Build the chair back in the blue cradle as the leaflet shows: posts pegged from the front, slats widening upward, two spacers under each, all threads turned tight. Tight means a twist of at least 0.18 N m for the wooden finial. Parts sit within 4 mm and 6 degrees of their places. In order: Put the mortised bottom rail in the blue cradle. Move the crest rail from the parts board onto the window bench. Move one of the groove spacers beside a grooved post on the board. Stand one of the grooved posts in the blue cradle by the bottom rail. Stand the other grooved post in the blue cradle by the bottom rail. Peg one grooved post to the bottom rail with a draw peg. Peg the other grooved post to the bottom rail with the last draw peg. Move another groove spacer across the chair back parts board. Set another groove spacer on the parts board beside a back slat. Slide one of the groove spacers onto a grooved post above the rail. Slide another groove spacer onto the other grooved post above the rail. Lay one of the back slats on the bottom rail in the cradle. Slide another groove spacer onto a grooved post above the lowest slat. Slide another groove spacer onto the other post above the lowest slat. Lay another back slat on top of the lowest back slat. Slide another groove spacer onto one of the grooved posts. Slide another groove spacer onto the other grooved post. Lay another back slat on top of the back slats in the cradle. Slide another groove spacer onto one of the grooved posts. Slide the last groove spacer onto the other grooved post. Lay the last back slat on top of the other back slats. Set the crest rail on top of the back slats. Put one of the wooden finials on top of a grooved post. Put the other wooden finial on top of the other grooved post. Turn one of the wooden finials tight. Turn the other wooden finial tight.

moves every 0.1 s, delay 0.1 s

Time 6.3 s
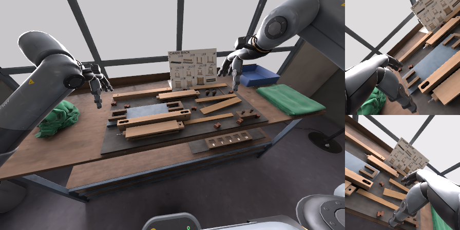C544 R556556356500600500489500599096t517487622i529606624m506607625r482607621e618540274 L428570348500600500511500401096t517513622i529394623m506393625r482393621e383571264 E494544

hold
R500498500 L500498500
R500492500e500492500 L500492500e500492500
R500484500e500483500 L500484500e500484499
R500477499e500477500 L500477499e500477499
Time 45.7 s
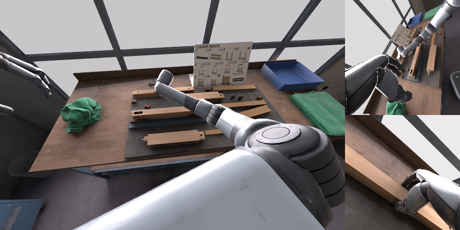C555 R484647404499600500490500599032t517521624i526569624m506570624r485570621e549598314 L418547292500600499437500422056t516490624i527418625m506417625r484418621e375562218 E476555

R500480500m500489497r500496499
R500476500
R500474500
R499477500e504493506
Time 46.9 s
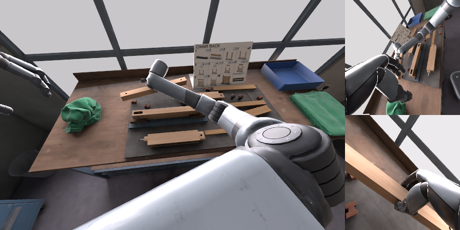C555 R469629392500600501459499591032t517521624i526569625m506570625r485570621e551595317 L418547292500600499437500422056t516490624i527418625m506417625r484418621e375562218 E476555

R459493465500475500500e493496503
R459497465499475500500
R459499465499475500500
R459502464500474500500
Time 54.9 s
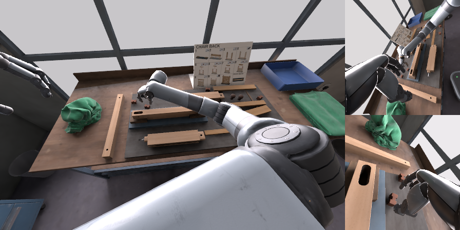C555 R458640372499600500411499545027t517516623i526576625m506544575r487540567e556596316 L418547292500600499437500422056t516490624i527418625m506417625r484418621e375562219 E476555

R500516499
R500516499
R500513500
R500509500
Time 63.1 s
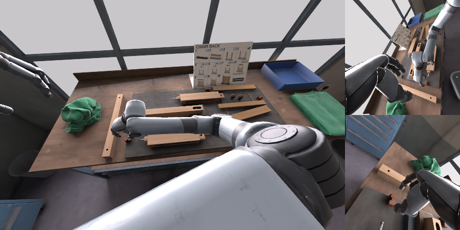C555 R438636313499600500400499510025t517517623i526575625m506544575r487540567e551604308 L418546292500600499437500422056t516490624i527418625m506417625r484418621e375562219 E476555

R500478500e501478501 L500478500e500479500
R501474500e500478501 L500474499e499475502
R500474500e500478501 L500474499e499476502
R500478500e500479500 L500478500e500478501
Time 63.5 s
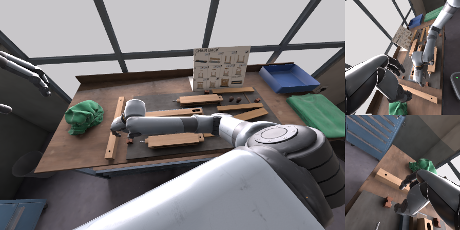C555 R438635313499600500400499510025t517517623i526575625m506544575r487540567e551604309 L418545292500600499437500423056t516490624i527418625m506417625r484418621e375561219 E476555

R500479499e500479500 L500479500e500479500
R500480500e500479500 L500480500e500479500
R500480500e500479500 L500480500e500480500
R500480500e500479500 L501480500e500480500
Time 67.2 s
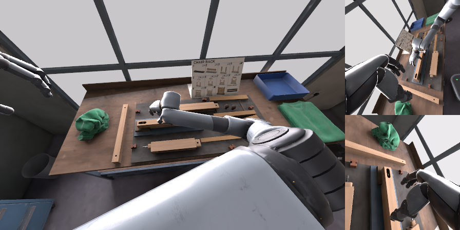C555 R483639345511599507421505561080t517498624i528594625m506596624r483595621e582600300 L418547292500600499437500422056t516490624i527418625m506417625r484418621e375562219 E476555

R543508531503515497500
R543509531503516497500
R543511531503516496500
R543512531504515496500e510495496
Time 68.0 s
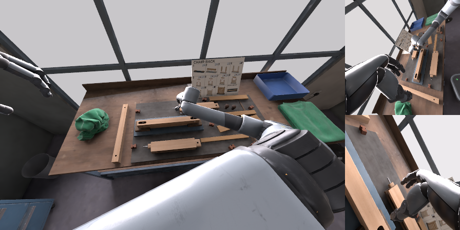C555 R520648372524597507457504590080t517498624i528594625m506596624r483595621e592596294 L418547292500600499437500422056t516490624i527418625m506417625r484418621e375562219 E476555

R540520529504515497500
R538522527503514497500
R536521526503513497500
R528517521502510497500
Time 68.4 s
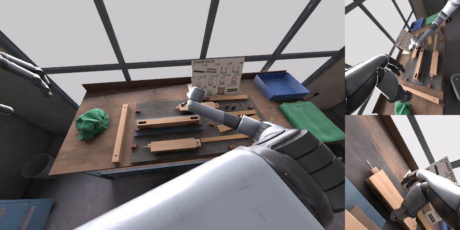C555 R538657385530595505478501598080t517498624i528594625m506596624r483595621e591598294 L418547292500600499437500422056t516490624i527418625m506417625r484418621e375562219 E476555

R519512514502507498500
R509507507
hold
hold
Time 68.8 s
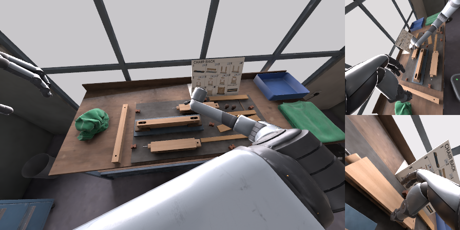C555 R547663391533594504489500599080t517498624i528594625m506596624r483595621e588600295 L418547292500600499437500422056t516490624i527418625m506417625r484418621e375562219 E476555

hold
R500504500e500498502
R500509500
R500513500
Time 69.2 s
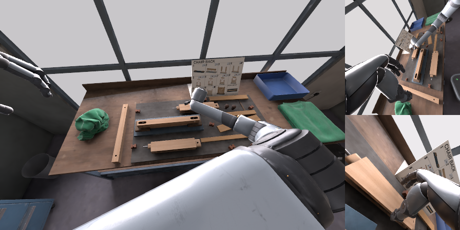C555 R547663391533594504489499599080t517498624i528594625m506596624r483595621e588599295 L418547292500600499437500422056t516490624i527418625m506417625r484418621e375562219 E476555

R500516499
R501516499
R502516500
R502514500
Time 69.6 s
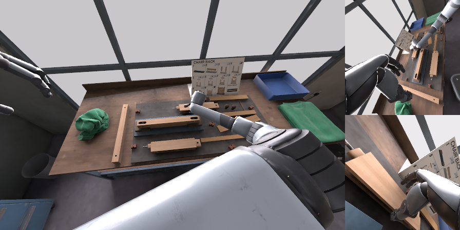C555 R547670391533594504489499599080t517498624i528594625m506596624r483595621e586601295 L418547292500600499437500422056t516490624i527418625m506417625r484418621e375562219 E476555

R501512500
R501510499
R501507500
hold
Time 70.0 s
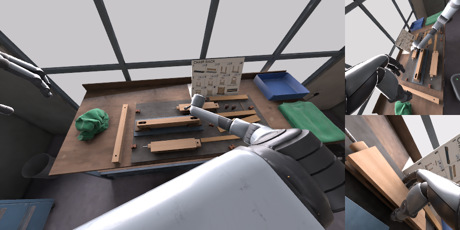C555 R548675391533594504489499599080t517498624i528594625m506596624r483595621e584603295 L418547292500600499437500422056t516490624i527418625m506417625r484418621e375562219 E476555

hold
hold
R501500500500501499500t500504500i500495500m500495500r500495500
hold
R500500500500500500500t500504500m500495500
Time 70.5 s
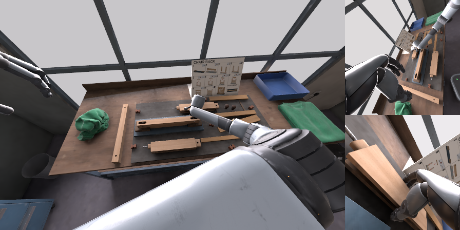C555 R548676391533594504490499599078t517499624i528594625m506595624r483594621e583603295 L418547292500600499437500422056t516490624i527418625m506417625r484418621e375562219 E476555

Rt500504500i500495500m500495500r500495500
Rt500504500m500495500r500495500
Rt500504500i500495500m500495500r500495500
Rt500504500i500495500m500495500r500495500
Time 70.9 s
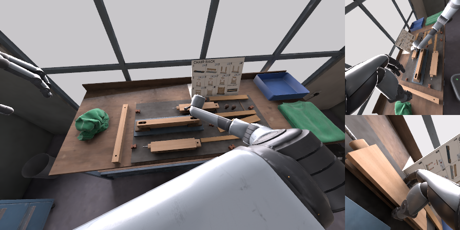C555 R548676391533594504490499599066t517504624i527587625m506588624r484588621e583603295 L418547292500600499437500422056t516490624i527418625m506417625r484418621e375562219 E476555

Rt500504500i500495500m500495500r500495500
Rt500504500i500495500m500495500r500495500
Rt500499500i500495500m500495500r500495500
Rt500505500i500497500m500499500r500499500
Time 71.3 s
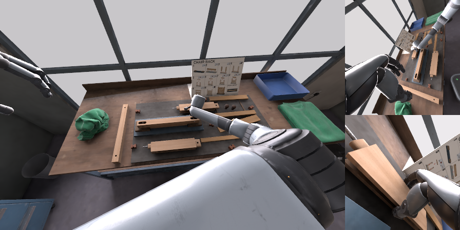C555 R548676391533594504490499599058t517507624i527581625m506582625r484581621e583603295 L418547292500600499437500422056t516490624i527418625m506417625r484418621e375562219 E476555

R500500499t501519498i499491499m500496499r500498500
Rt502533495i499485498m500493499r500496499
Rt502535493i499482497m500491498
Rt503535493i498479496m500488498r500495499
Rm500487498
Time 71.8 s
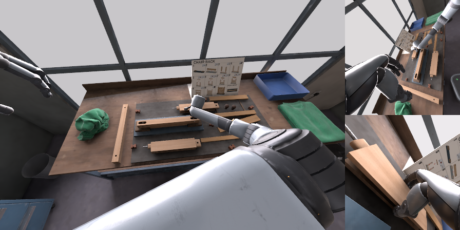C555 R548676391533594504490499599054t517511623i527581625m506581625r484582621e583603295 L418547292500600499437500422056t516490624i527418625m506417625r484418621e375562219 E476555

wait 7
R500495500 L505507500500506498500t500502500i500497500m500498500r500498500
R500489500 L512515501501512497500t500507500i501492500m500493500r499492500
R499482501 L520524503503518496500t500513500i501487500m500488500r499487500
R499477500 L525531503505523494500t500513500i501487500m500487500r499487500
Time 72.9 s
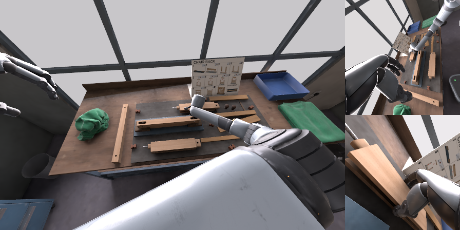C555 R548674391533594504490499599054t517511623i527581625m506581625r484581621e584602294 L420550293502600500430502428060t516492624i527415625m506415625r484415621e375565219 E476555

R499474499 L529536503507526492500
R500474500 L530538503509526490500
R499479500e507492503 L531539503512525489500
R499484499e506493503 L531539503514523488500
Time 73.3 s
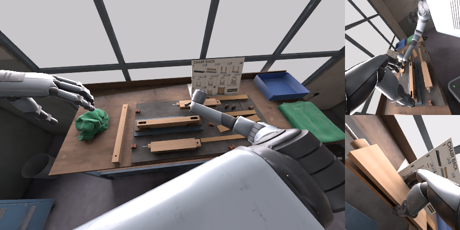C555 R548665391533594504490499599054t517511623i527581625m506581625r484581621e588600294 L433565295514599507410516458086t516504624i528402625m506402625r483403621e381580222 E476555

R495485495498500502500 L531539503516521487500
R490483490495499505500 L530540503517519486500
R483476483491499508500 L530540502518516486500
R478470476488498511500 L530541502520513486500
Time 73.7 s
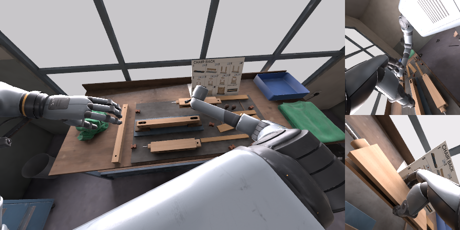C555 R546658389530595501489502599054t517511623i527581625m506581625r484581621e590597295 L447582297537591521408539495086t516505624i528402625m506402625r483402621e393598219 E476555

R475467472486498513500 L530541502521510485500
R473467471485498513500 L530541502522507485500
R471469470485498514500 L531541503523504486500
R470471470484498515500 L531541503523502486500
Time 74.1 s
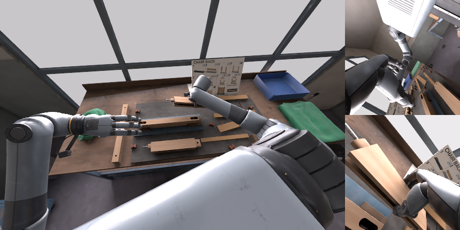C555 R535646377513598483484519597053t517511623i527581625m506581625r484581621e593595294 L461599299560571538420555523086t516505624i528402625m506402625r483402621e409612210 E476555

R469473468483497515500e498500503 L530540503523500487500
R468475468483497515500e496502503 L528537503521498488500
R468477467483497515500 L522529502517497491500
R467479467483497516500 L516521501512498494500
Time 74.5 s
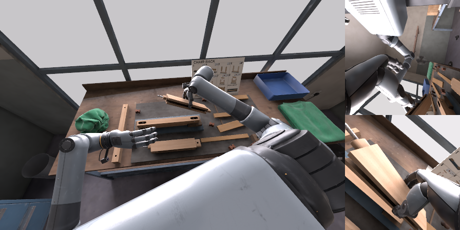C555 R522634363494592461474536590053t517511623i527581625m506581625r484581621e593595295 L474615301571542556432559543086t516505624i528402625m506402625r483402621e427619201 E476555

R466480466482498516500 L508511500506499497500
R466481466482498516500
R466481466482497516500
R466482465482497516500
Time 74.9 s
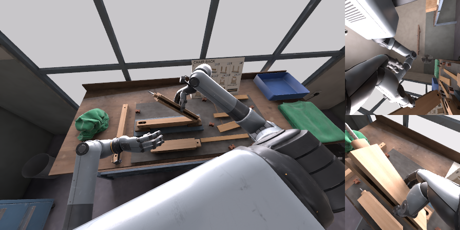C555 R507626348476576439461550577053t517511623i527581625m506581625r484581621e588600294 L478621302572531562434558548086t516505624i528402625m506402625r483402621e432620199 E476555

R466482465483497516500
R466482465483497516500
R467482466483498515500
R469482469484498514500
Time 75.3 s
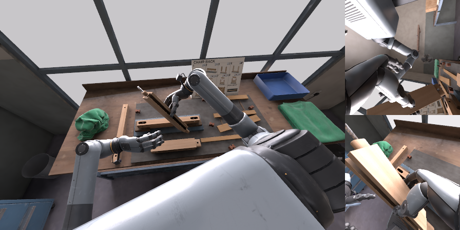C555 R493617332465552422445556562053t517511623i527581625m506581625r484582621e582606291 L478620302572531562434558548086t516505624i528402625m506402625r483402621e432620199 E476555

R475485475487498512500
R483490483491499508500
R492494491495500504500
hold
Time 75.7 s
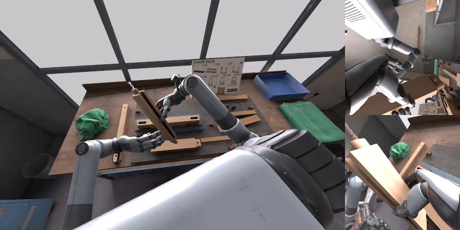C555 R482611321460530413434557549053t517511623i527581625m506581625r484582621e577611288 L478620302572531562434558548086t516505624i528402625m506402625r483402621e432620199 E476555

R500499500
hold
hold
hold
L502501502
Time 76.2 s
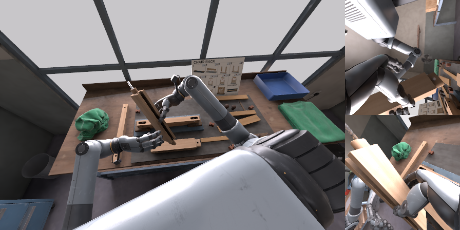C555 R482610321460528413434557549053t517511623i527581625m506581625r484582621e576611287 L478620302572531562434558548086t516505624i528402625m506402625r483402621e432620199 E476555

L505503505
Rm500487496 L508504508500499501500
L510505510
L512505511
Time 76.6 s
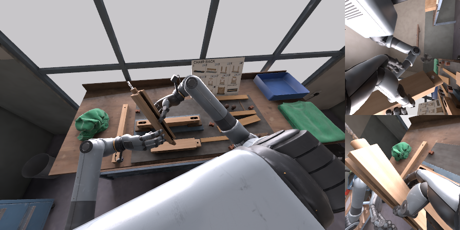C555 R482610321460528413434557549053t517511623i527581625m506581625r484582621e576611287 L481622305572532562433558547086t516505624i528402625m506402625r483402621e433621201 E476555

L513505511499499501500
L512505511
L511505510
L508504508
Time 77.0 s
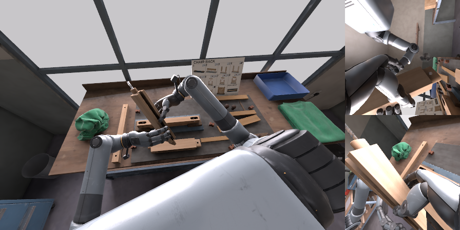C555 R482610321460528413434557549053t517511623i527581625m506581624r484582621e576611287 L486624310571533563433558546086t516505624i528402625m506402625r483402621e434622205 E476555

L506502506
L503501503
hold
hold
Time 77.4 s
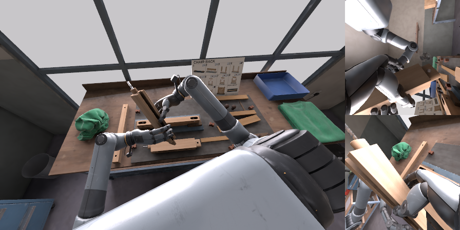C555 R482610321460528413434557549053t517511623i527581625m506581624r484582621e576611287 L488625312571533563432557546086t516505624i528402625m506402625r483402621e435622208 E476555

hold
Lt501496500i500504500m500504500r500504500
hold
Lt500496500i500504500r500504500
Rt504534493r500495500 Lt500496500i500504500m500504500r500504500
Lt500496500m500504500r500505500
Li500504500m500504500
Lt500497500i500503500m500505500r500505500
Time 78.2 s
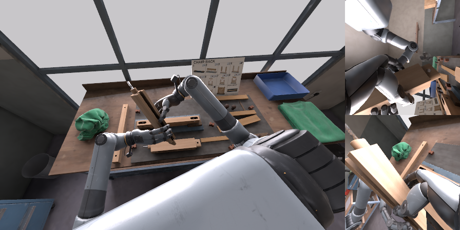C555 R482610321460528413434557549053t517511623i527581625m506581624r484582621e576611287 L488625312571533563432557546074t517498624i528409625m506408625r483409621e435622208 E476555

Lt500497500i500504500m500505500r500505500
Lt500497500i500504500m500505500r500505500
Lt500497500i500504500m500505500r500505500
Lt500497500i500504500m500505500r500505500
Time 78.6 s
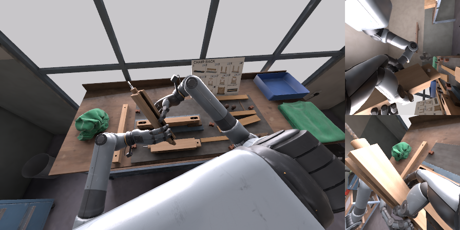C555 R482610321460528413434557549053t517511623i527581625m506581624r484582621e576611287 L488625312571533563432557546064t517495624i527413625m506414625r484415621e435622208 E476555

Lt500496500i500504500m500505500r500505500
Lt500501500i500504500m500506500r500501500
Li500504500m500501500
Li500505500r500499500
Li500505500m500499499
Lt500494500i500502500m500503499r500501500
Lt501480499i499509499m500507499r500503500
